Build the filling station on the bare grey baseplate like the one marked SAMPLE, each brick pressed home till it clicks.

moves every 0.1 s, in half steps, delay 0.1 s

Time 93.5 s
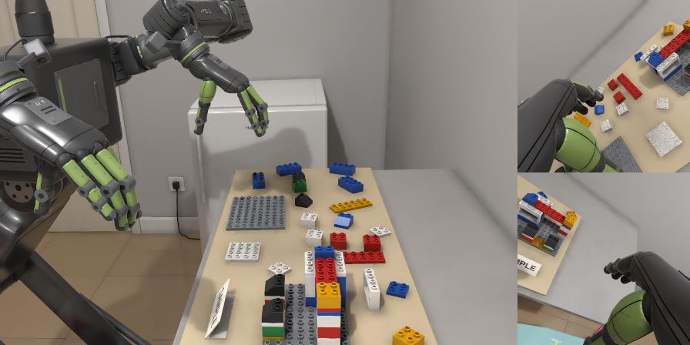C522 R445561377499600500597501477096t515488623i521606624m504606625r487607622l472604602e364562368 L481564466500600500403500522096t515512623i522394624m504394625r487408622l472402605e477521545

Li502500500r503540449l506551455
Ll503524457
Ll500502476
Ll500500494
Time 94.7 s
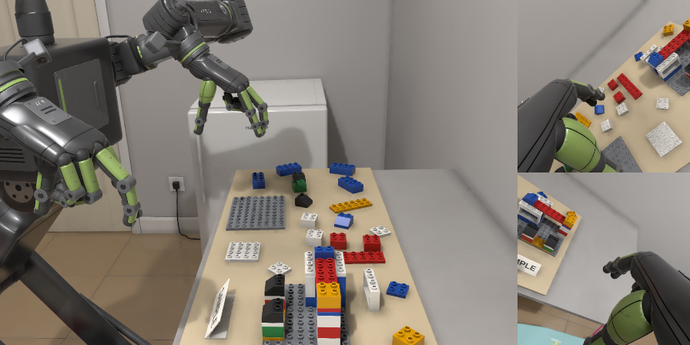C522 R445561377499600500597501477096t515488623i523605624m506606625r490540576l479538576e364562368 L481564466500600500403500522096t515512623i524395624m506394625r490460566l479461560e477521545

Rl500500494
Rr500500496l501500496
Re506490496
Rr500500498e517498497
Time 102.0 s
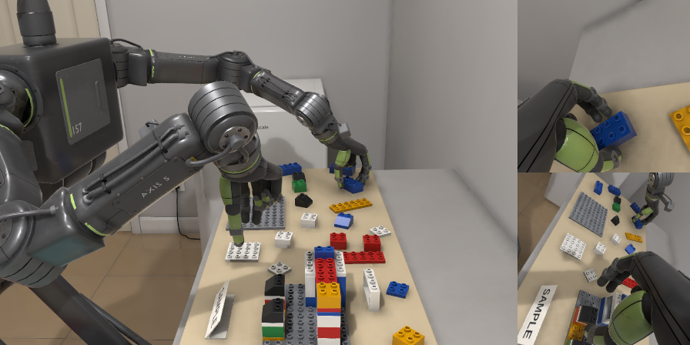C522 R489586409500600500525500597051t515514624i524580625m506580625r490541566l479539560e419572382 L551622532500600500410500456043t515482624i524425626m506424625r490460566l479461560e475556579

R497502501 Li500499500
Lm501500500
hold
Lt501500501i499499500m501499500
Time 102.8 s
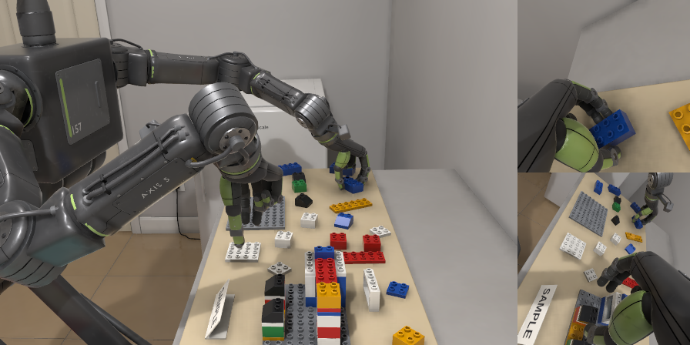C522 R489586409500600500525500597051t515514624i524580625m506580625r490541566l479539560e419573382 L550621532500600500410500456035t515479624i524429625m506428625r490460566l479461560e475556579

L495496502t500496500i500505500m500505500
Lt500496500i500505500m500505500
Lt500501500i500501500m500505500
Lt501491498i499504499m500504499r500500499l500500499
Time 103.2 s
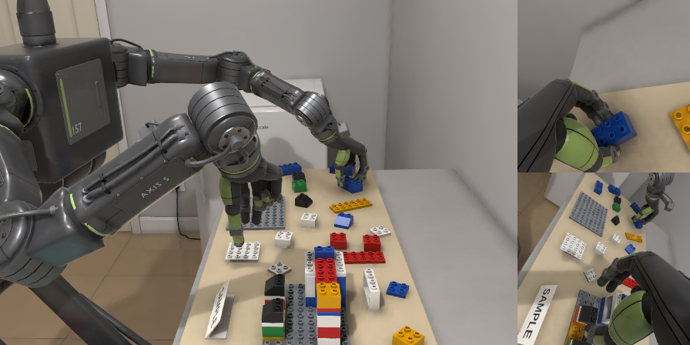C522 R489586409500600500525500597051t515514624i524580625m506580625r490541566l479539560e419573382 L550621532500600500410500456029t515477625i524433626m506433626r490460566l479461560e475556579

Lt502481495i499508498m499507497r500500497l501500497
Lt503472491i498512496m499510495
Lt502475492r500500497
L496492500t502475492i498514496m500512495r500500497l501500498
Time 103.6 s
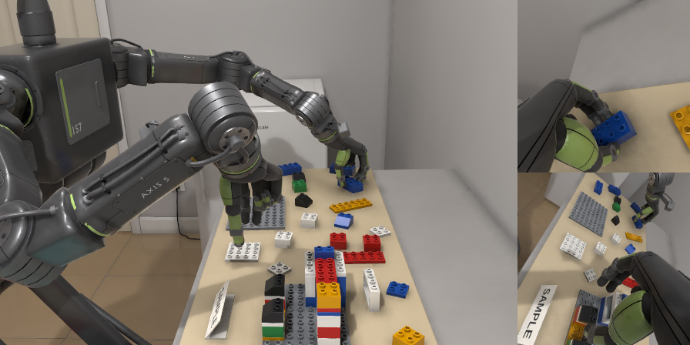C522 R489586409500600500525500597051t515514624i524580625m506580625r490541566l479539560e419573382 L550621532500600500410500456026t515475624i524433625m506434625r491460563l479461557e475556579

L494480499l500500498
L480470495500504500500r500500497l500500498
L455468488500512500500r499500497l500500498
L429472478500520500500
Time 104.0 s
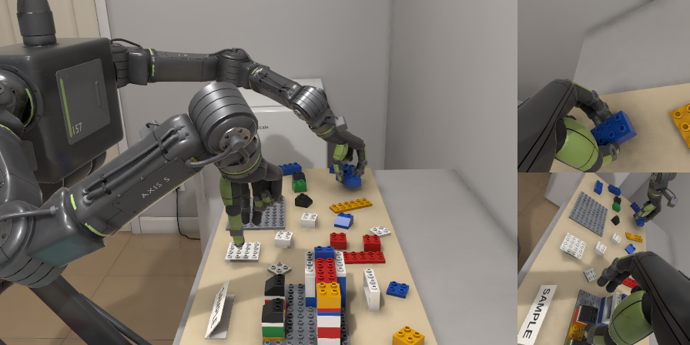C522 R489586409500600500525500597051t515514624i524580625m506580625r490541566l479539560e419573382 L548616531500600500409500458026t515475624i524434625m507434625r491460560l479461555e475554581

L406478470500526500500r500499497l500499498e493490521
L391488463502528501500
L386496461502530501500
L384500460502532501500r499499499l500499499
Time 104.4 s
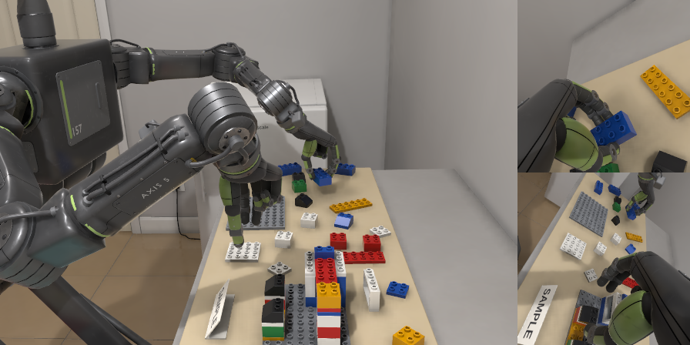C522 R489586409500600500525500597051t515514624i524580625m506580625r490541566l479539560e419573382 L528612524501600501403501476026t515475624i524434625m507434625r490459557l479460552e471551589

L383506462502532501500
L393510464501528503500e502506496
L409512469501524503500r500499499l500499499e505508489
L429516476500520500500e505510489
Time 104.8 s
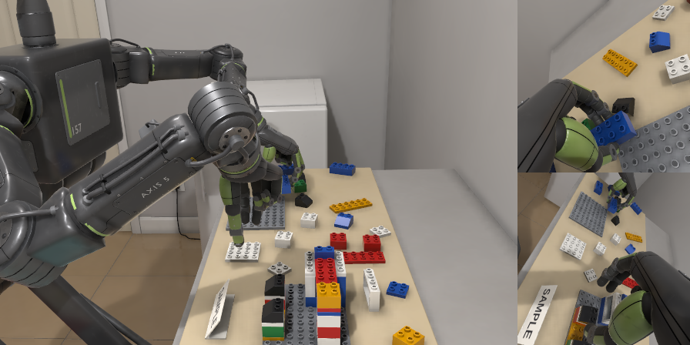C522 R489586409500600500525500597051t515514624i524580625m506580625r490541566l479539560e419573382 L504612516501600501400501498026t515475624i524434625m507434625r490458557l478459552e469553592

L454524485500512500500
L475518493500506500500
L490510498
hold
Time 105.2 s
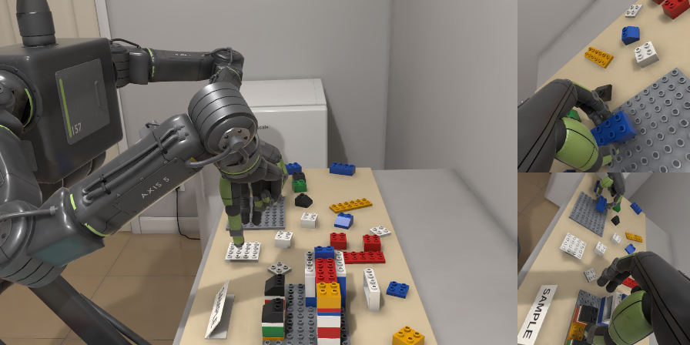C522 R489586409500600500525500597051t515514624i524580625m506580625r490541566l479539560e419573382 L496616513502600502400501506026t515475624i524434625m507434625r490458556l478458551e470555591

L497502501499500502500
hold
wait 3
L499502502
hold
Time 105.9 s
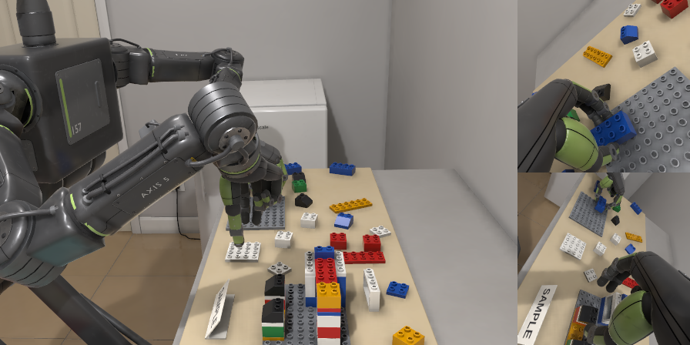C522 R489586409500600500525500597051t515514624i524580625m506580625r490541566l479539560e419573382 L496616513501600501400501506026t515475624i524434625m507434625r490458556l478458551e470555591

hold
hold
L496506505498500499500
L492510507496500500500
L492514507496500500500
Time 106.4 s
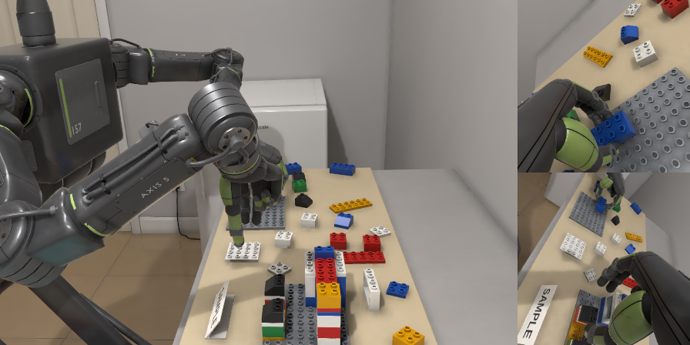C522 R489586409500600500525500597051t515514624i524580625m506580625r490541566l479539560e419573382 L496616513501600501400501506026t515475624i524434625m507434625r490458556l478458551e469555591

L495512502
L497508501
hold
hold
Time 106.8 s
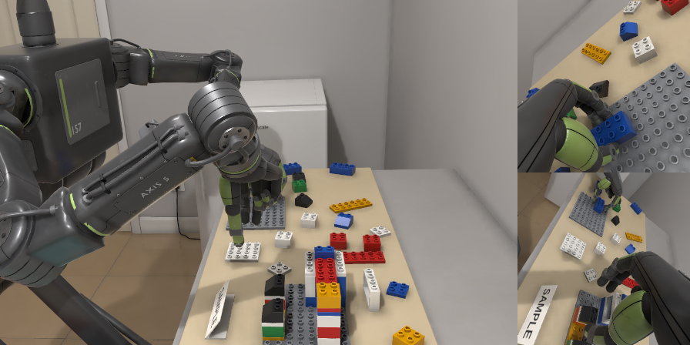C522 R489586409500600500525500597051t515514624i524580625m506580625r490541566l479539560e419573382 L496618513501600499400501506026t515475624i524434625m507434625r490458556l478458551e468556593

L497508501t502469489i498516495m499515494r500499500
L497514501t503468488i498517494
L497520501t503467488
L497524503m499515494
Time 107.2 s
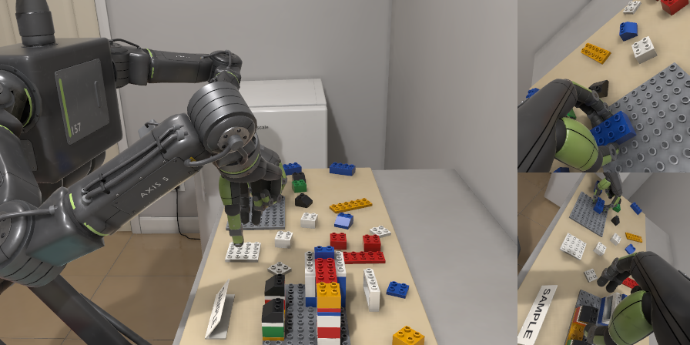C522 R489586409500600500525500597051t515514624i524580625m506580625r490541566l479539560e419573382 L496619513501600498400501506025t514475624i524434625m506434625r490457556l478458551e468557593

L497528503
L497532503
L497530503
hold
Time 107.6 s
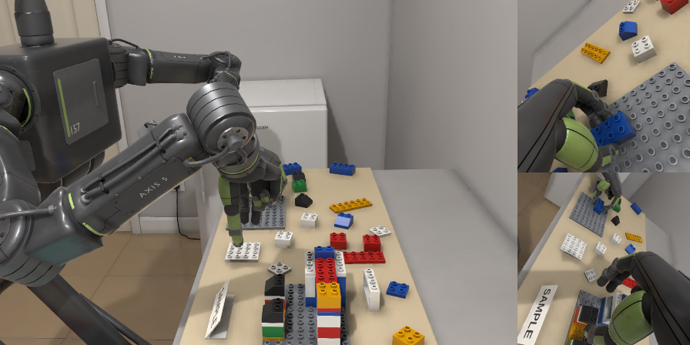C522 R489586409500600500525500597051t515514624i524580625m506580625r490541566l479539560e419572382 L496620513502600498400502506025t514475624i524435625m506435624r490457556l478458551e468557592

hold
L497534503
L497538503
hold
hold
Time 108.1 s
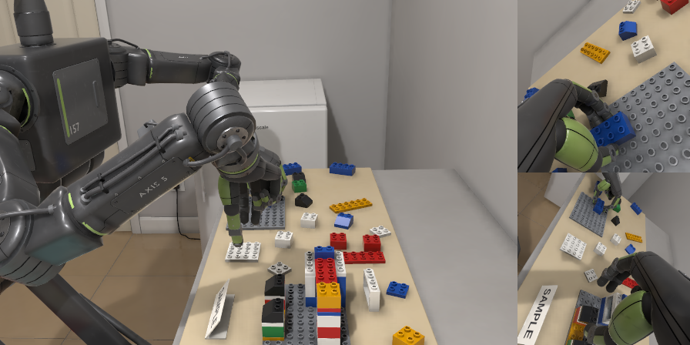C522 R489586409500600500525500597051t515514624i524580625m506580625r490541566l479539560e419572382 L496620513501600498400501506025t514476624i524435625m506435624r490457556l478458551e468558592

hold
L494522504t502482496i499508498m500507498
L494506504t500499500i500500501m500501500
L495502502t500502500i500498500m500498500
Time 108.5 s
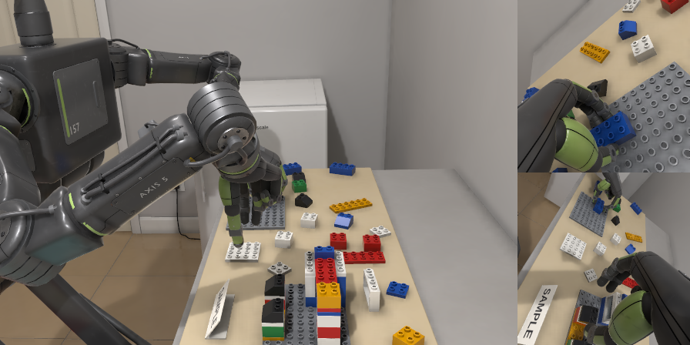C522 R489586409500600500525500597051t515514624i524580625m506580625r490541566l479539560e419573383 L496620513500600498400501506026t514476624i524435625m506435624r490457556l478458551e468558592

L495500502t500504500i500496500m500496500
L494484504t500509499i500488499m500488500r500501502l500501501
L499466506t501511500i500486500m500486501r500500504l500500503e504476502
L519454520500494500500t501507500i500490500m500490500r500501504l500501504
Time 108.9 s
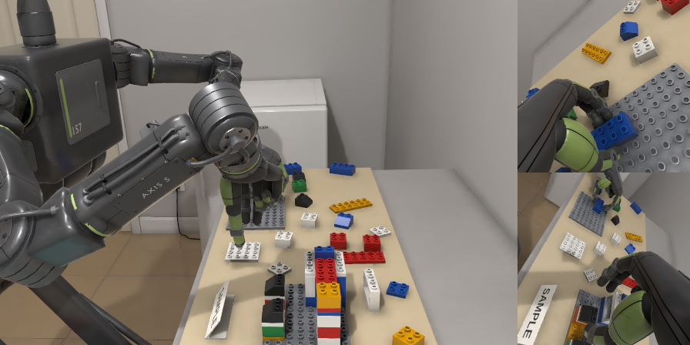C522 R489586409500600500525500597051t515514624i524580625m506580625r490541566l479539560e419573382 L496617514500600499400501506040t514483624i524427625m506427625r490458557l478459551e468557593

L542454537500486500500t501502501r500502506l501502506
L561470554500480500500m500499500r500502505
L572492564502478501500r500501504l500500503
L568508562502480501500t500499500l500500502
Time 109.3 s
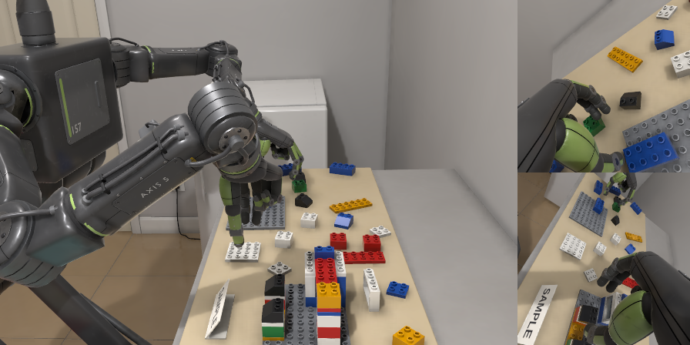C522 R489586409500600500525500597051t515514624i524580625m506580625r490541566l479539560e419572382 L506609522501600499400500495052t515487625i524420625m506420625r490460564l478461558e466551597

L556516550500484500500r500500502
L537520535500488500500
L519520520501492498500
L507514510
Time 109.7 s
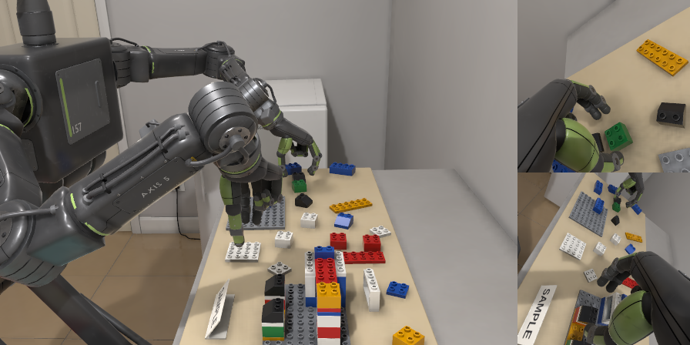C522 R489586409500600500525500597051t515514624i524580625m506580625r490541566l479539560e419572382 L518613532500600500401500484051t515486625i524420625m506420625r490460566l478461559e463552601

hold
L497502501500500500500
hold
L497504501t500495500i500505500m500505500
L497518501e511504485
L495534502500502500500t500495500
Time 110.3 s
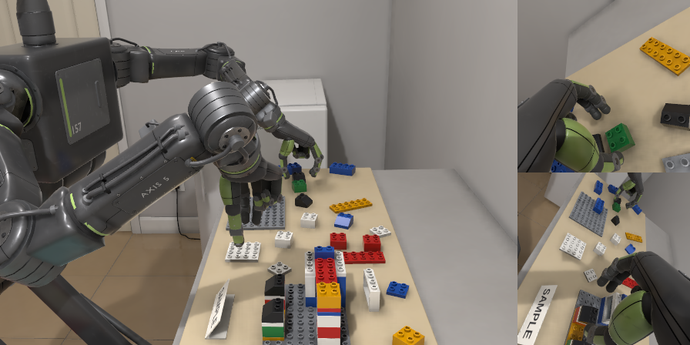C522 R489586409500600500525500597051t515514624i524580625m506580625r490541566l479539560e419572382 L518614533500600500401500484050t515486625i524421625m506421625r490460566l478461559e463552601

L495534502t500496500i500504500m500504500
L497526501t500496500i500504501m500504501
Lt500496500m500504501
L497504501t500495500i500504500m500505500
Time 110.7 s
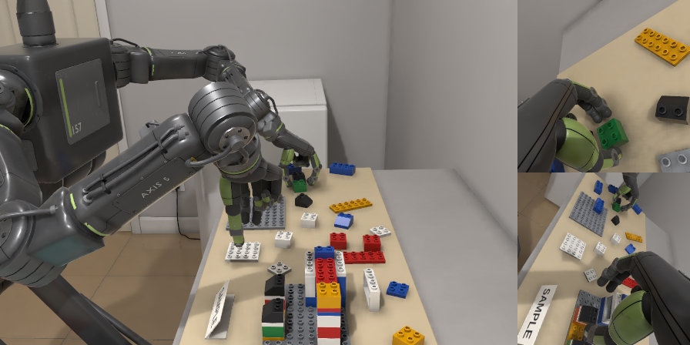C522 R489586409500600500525500597051t515514624i524580625m506580625r490541566l479539560e419573382 L518620533500600500401500484038t515480625i524427625m506427625r490460566l478461559e463554600

Lt500495500i500506500m500506500
Lt500495500i500507500m500506500
Lt500500499m500506500
Lt500494499i500503499m500503499
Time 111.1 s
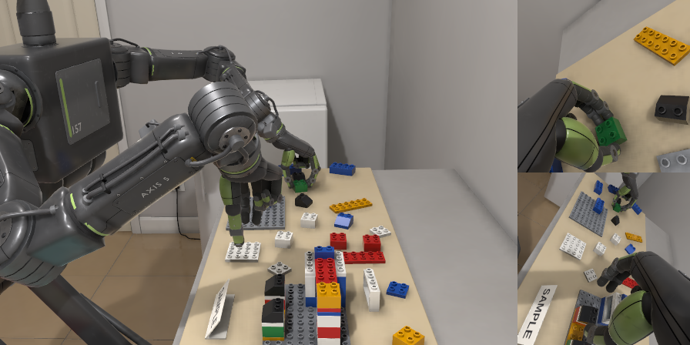C522 R489586409500600500525500597051t515514624i524580625m506580625r490541566l479539560e419572382 L518621533500600500401500484029t515476625i524432626m506432626r490460566l478461559e463554600

Lt501483496i499506498m500506497r500500498l501500498
Lt502472492i498509496m500509495r500500497
L498500499t503472491i498511496m499511495l501499497
L500494496500506500500i498514496m499513495r500500497
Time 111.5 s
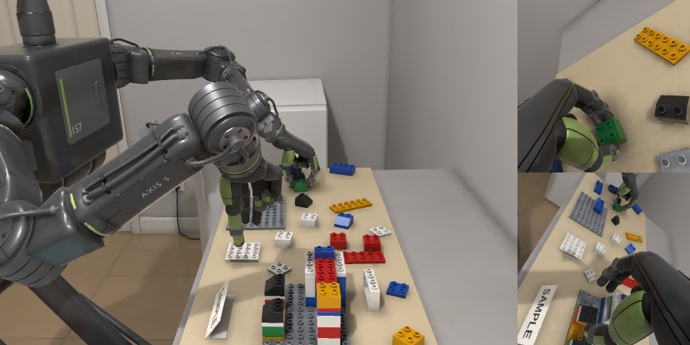C522 R489586409500600500525500597051t515514624i524580625m506580625r490541566l479539560e419573382 L518621533500600500401500484026t515474624i524433626m506433625r490460564l479461558e463554600

L505486489500514500500r500500497l501500498
L511482481500526500500l500500498
L516482470500538500500r500500497l500500498
L523482460500550500500
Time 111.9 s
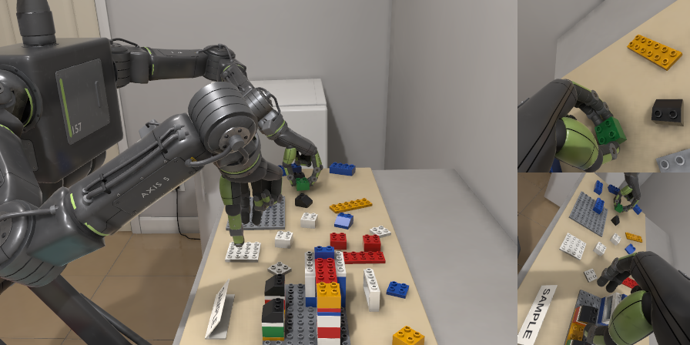C522 R489586409500600500525500597051t515514624i524580625m506580625r490541566l479539560e419573382 L520618530500600500400500495026t515474624i523433626m506433625r490460561l479460555e463553600

L526484453500560500500t502474491r500499497l500499498e521486474
L530486450499564497500e522488471
L530488450499564497500e526492463
L527490451500566500500r499499498l500499498
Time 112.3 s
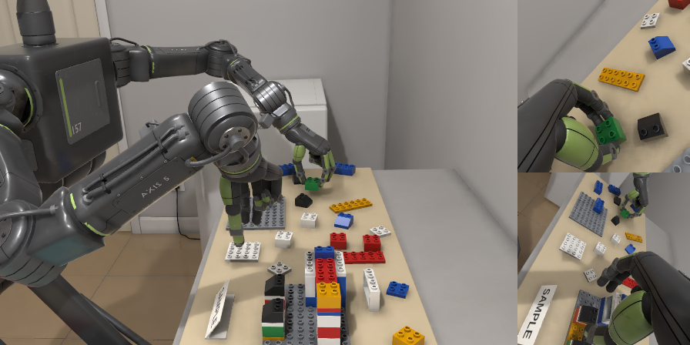C522 R489586409500600500525500597051t515514624i524580625m506580625r490541566l479539560e419572382 L526615521500600500407500536026t515474624i523433626m506433625r490459558l479459553e466550598

L527490451500566500500
L528490449498564499500
L527492451498564499500
L522498457498558499500
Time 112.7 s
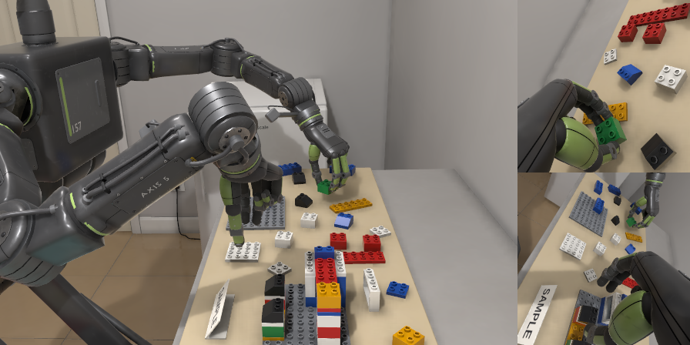C522 R489586409500600500525500597051t515514624i524580625m506580625r490541566l479539560e419572382 L533612510500600500434500575026t515474624i523433626m506433625r490458556l478458551e471549590

L515504463498548499500
L506514477501532498500
L501520487501518498500
L497514497498508499500
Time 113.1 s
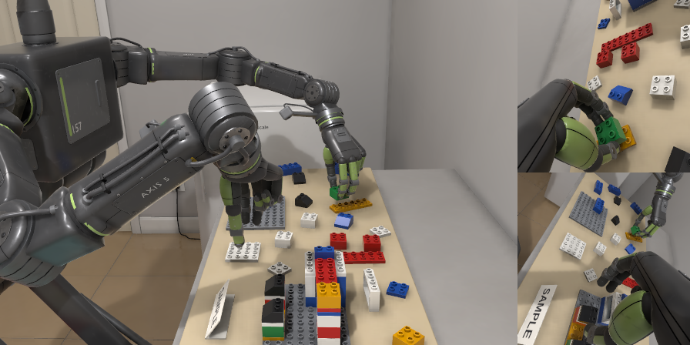C522 R489586409500600500525500597051t515514624i524580625m506580625r490541566l479539560e418572382 L538613501500600499463501593026t515474624i523433626m506433625r490458556l478458551e475554579

L496506500
hold
hold
L493508506502502501500
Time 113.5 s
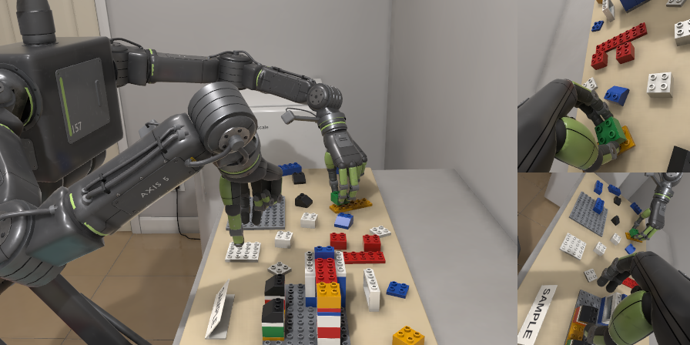C522 R489586409500600500525500597051t515514624i524580625m506580625r490541566l479539560e418572382 L538615501500600498467502594026t515474624i523433626m506433625r490458556l478458551e476556577

L491516509502504501500
L492518507
L494514504
hold
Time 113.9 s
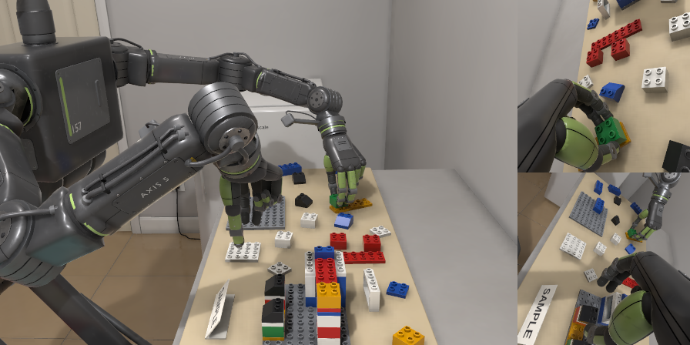C522 R489586409500600500525500597051t515514624i524580625m506580625r490541566l479539560e418572382 L538618502499600499469501595026t515474624i523433626m506433625r490458556l478458551e475557577

L496502500
hold
hold
L495510502t503468488i498517495m500516494r500499500
L495516502t503467487i498518494m500516493
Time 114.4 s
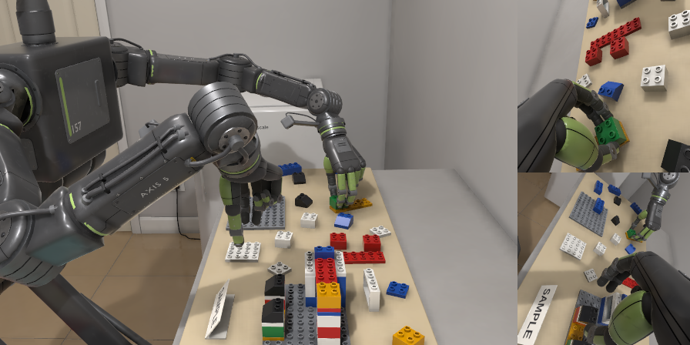C522 R489586409500600500525500597051t515514624i524580625m506580625r490541566l479539560e419572382 L538618502500600499468501595025t515474624i523433625m506433625r490458556l478458551e475557577

L495522502t503466487
L495526502
L495522502
L495522502
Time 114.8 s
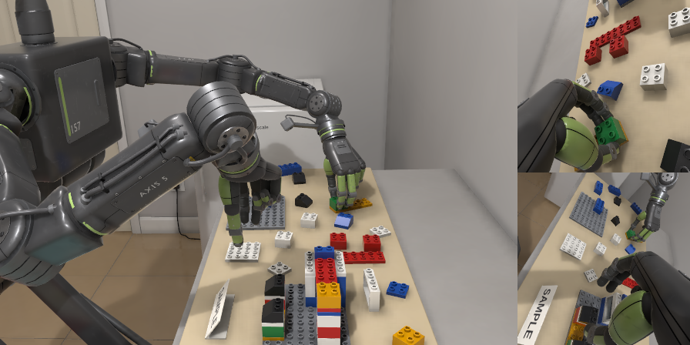C522 R489586409500600500525500597051t515514624i524580625m506580625r490541566l479539560e419572382 L538619502500600498468502595025t515474624i523434625m507434625r490457556l478458551e475558577

hold
hold
L492508503t503468488i498516495m499515494
L487492500502496501500t503469489i498515496m499514495
L465474495502482501500t503471490i499515496m499514495e502472510
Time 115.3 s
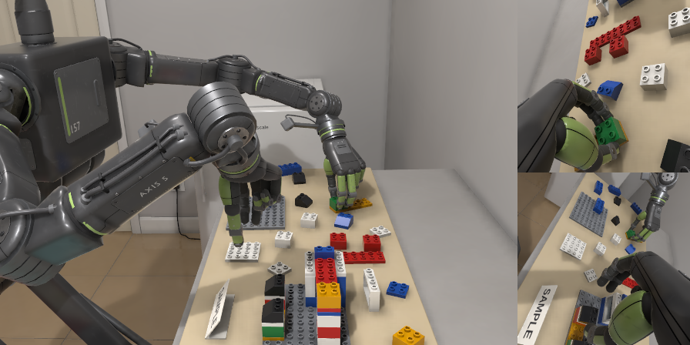C522 R489586409500600500525500597051t515514624i524580625m506580625r490541566l479539560e419572382 L538619502500600499468501595025t515474624i523434625m507434625r490457556l478458551e475558577

L440458492500468500500i499514496
L423460491499460497500t503472490
L420474487500456500500e494474517
L419484485499456502500t503473491m499514495e497494505
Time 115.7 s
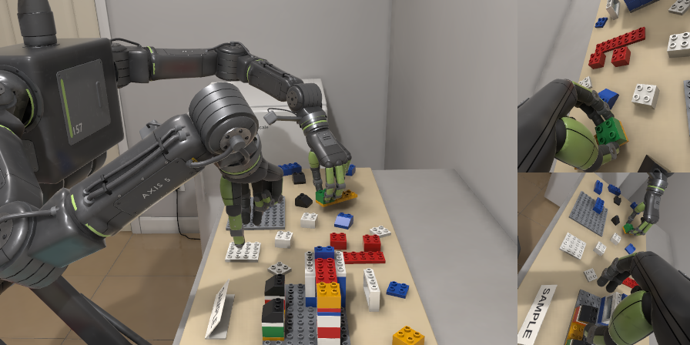C522 R489586409500600500525500597051t515514624i524580625m506580625r490541566l479539560e419573382 L528613500500600499450501587025t515474624i524434626m507433625r490457556l478458551e473549585

L417488484499452502500
L409490482500448500500
L400494483500444500500
L387494479500436500500
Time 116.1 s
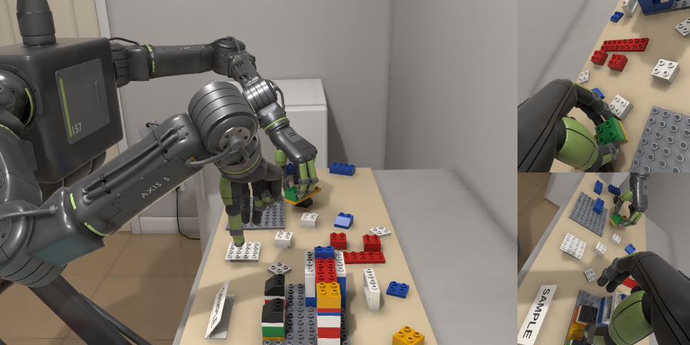C522 R489586409500600500525500597051t515514624i524580625m506580625r490541566l479539560e419572382 L510610497500600499424500565025t515474624i524434626m506433626r490457556l478458551e472548588

L377498474499432502500e533524414
L387510477500438500500e533528401
L409520482500448500500e523534403
L441532490502466501500e512532431
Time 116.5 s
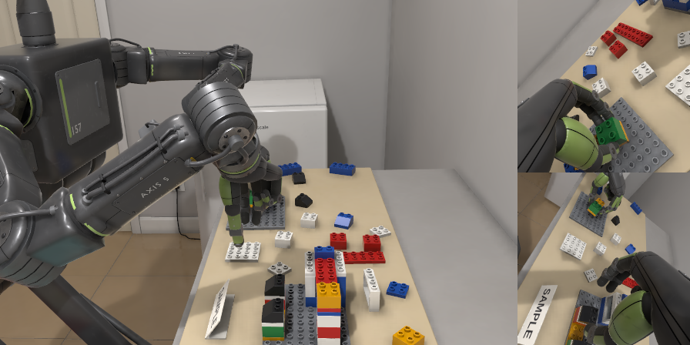C522 R489586409500600500525500597051t515514624i524580625m506580625r490541566l479539560e419573382 L486609492501600498403501523025t515474624i524434626m506433626r490457556l478458551e477552574

L470536497501484503500e502530468
L488524501
L494510504502500501500
hold
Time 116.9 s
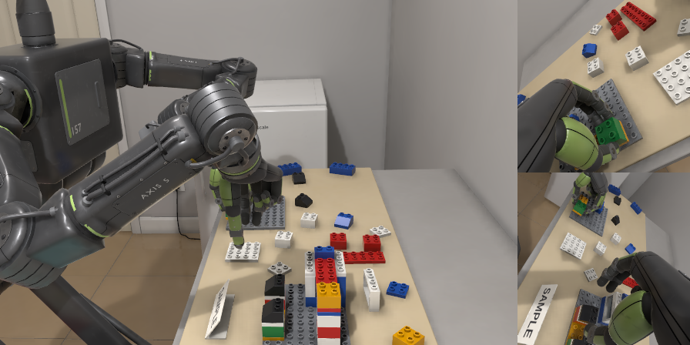C522 R489586409500600500525500597051t515514624i524580625m506580625r490541566l479539560e419573382 L478615490500600498400501507025t515474624i524434626m506433626r490457556l478458551e479558565

L497502501
hold
Lt504474491
hold
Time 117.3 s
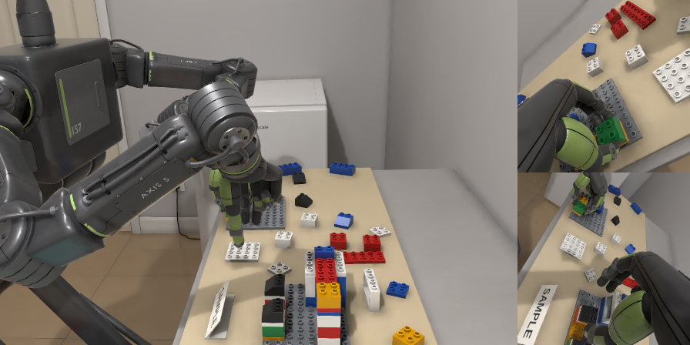C522 R489586409500600500525500597051t515514624i524580625m506580625r490541566l479539560e419573382 L478615490501600499400501508025t515474624i524434626m506433626r490457556l478458551e479558564

L499502502500498500500
L499506502500496500500
L497508503500496500500
L497510503
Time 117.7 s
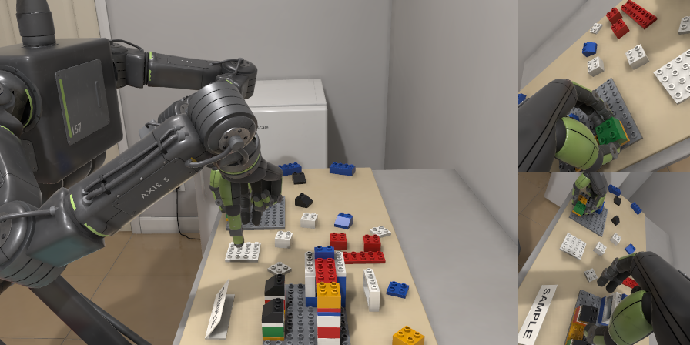C522 R489586409500600500525500597051t515514624i524580625m506580625r490541566l479539560e419573382 L478615490501600499400501506025t516474624i524434626m506434625r490457556l478458551e479558564

L497510501500498500500
hold
hold
L497508503t503469489i497516495m499515493
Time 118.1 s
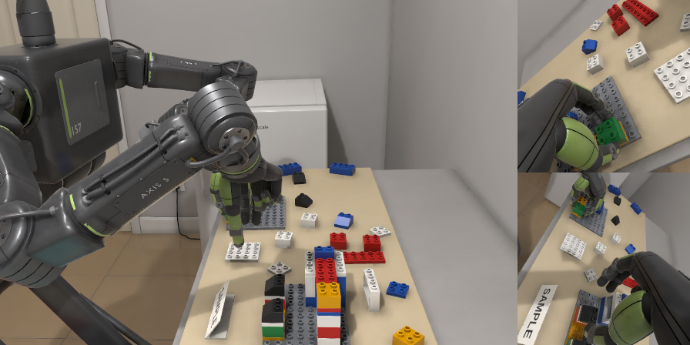C522 R489586409500600500525500597051t515514624i524580625m506580625r490541566l479539560e419573382 L478617490501600500400501505025t515475624i524434626m506434625r490457556l478458551e479559563

L497514503t504467487i497517494m499516492
L497520503t504466487m499517492
L497524503t505466487i498517494
L497526505
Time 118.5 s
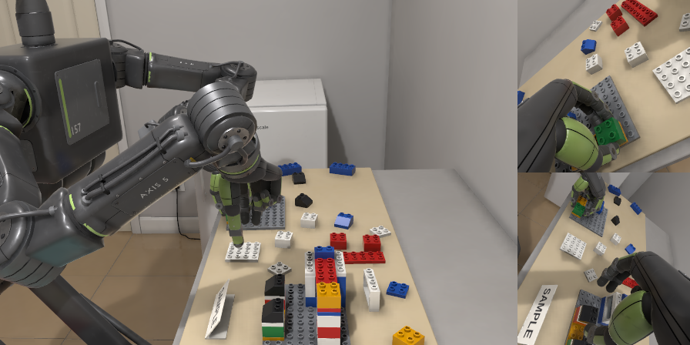C522 R489586409500600500525500597051t515514624i524580625m506580625r490541566l479539560e419573382 L478617490501600499400501505025t515474624i523434625m506434624r490457556l478458551e478560563

L497530505t504465486m500515494
hold
L496528505
hold
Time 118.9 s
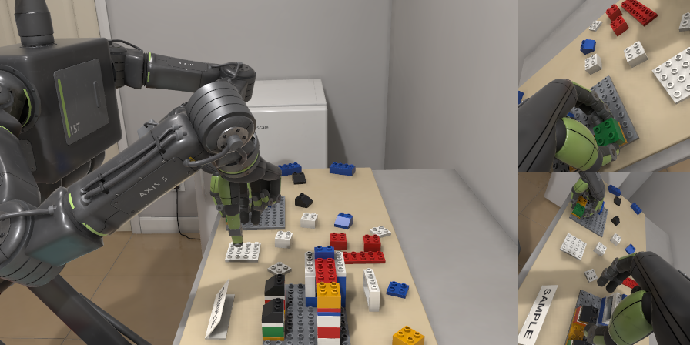C522 R489586409500600500525500597051t515514624i524580625m506580625r490541566l479539560e419573382 L479618490502600499400502505025t514475624i523435625m506435623r490457556l478458551e478561564

hold
L495516506t502481495i499508498m500507498
L495506506t500499500i500500501m500501500
L496504505t500502500i500498500m500498500
L496500505t500504500i500496500m500496500
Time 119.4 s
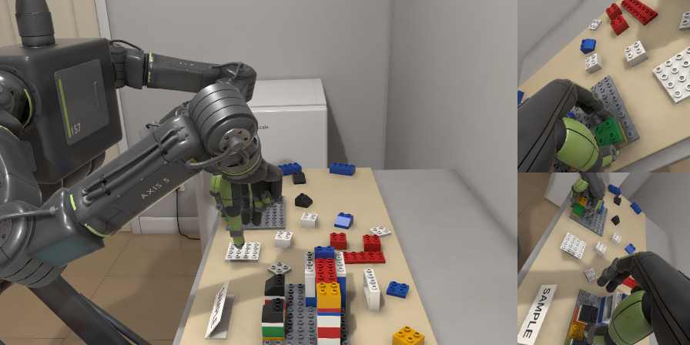C522 R489586409500600500525500597051t515514624i524580625m506580625r490541566l479539560e419573382 L479618490501600499400501505027t515477624i523434626m507434624r490457556l478458551e478561564

L493488506t500509499i500489499m500489500r500501502l500501501e503484503
L491474509t500512500i500486500m500485501r500503503l501503503e502480505
L478470525t500508500i500490500m500490501r500502506l500501504e500482520
L465476543500502500500t500503500r500501504l500501503
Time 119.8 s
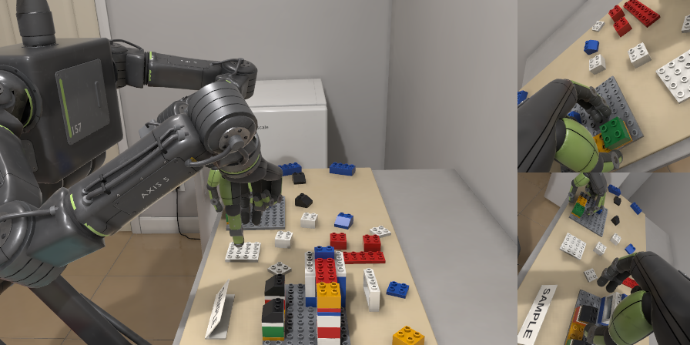C522 R489586409500600500525500597051t515514624i524580625m506580625r490541566l479539560e419573382 L478614492501600499400501505049t515486624i523422625m507421624r490460558l478460553e479558564

L464498549t500499500r500500503l500499504
L470520541r500500502l501501504
L480532524r500500502l501501504
L491532509r500500502
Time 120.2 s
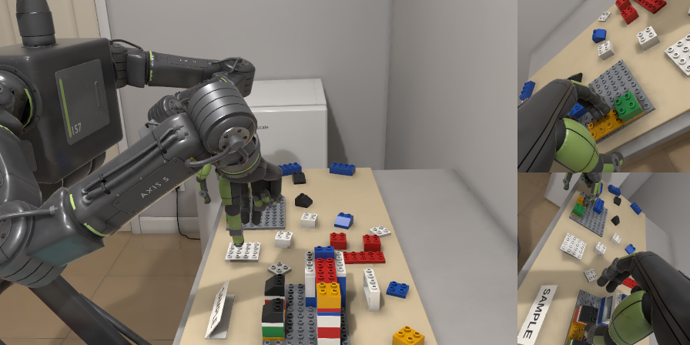C522 R489586409500600500525500597051t515514624i524580625m506580625r490541566l479539560e419573382 L471615500501600499400501506052t515487624i523420625m507420625r490460563l478460558e477558570

L497526503r500500502
L497522503r500500502
L495522502r500500502
L493526501m499499501
